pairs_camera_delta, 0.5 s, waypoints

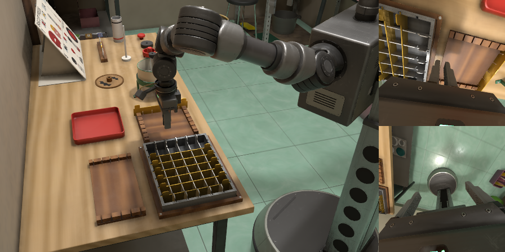R 336 -439 1468, 0 81 58, 68 -43 60, 110. L -74 -9 1306, 0 82 58, -28 -56 78, 11. Camera 826, 0 -81 -58

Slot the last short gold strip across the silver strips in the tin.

R: position x=+0 y=+0 z=+0 rotation rx=-0.1 ry=+0.0 rz=+0.0 | L: position x=-47 y=-98 z=+135 rotation rx=+0.3 ry=-0.1 rz=+0.1
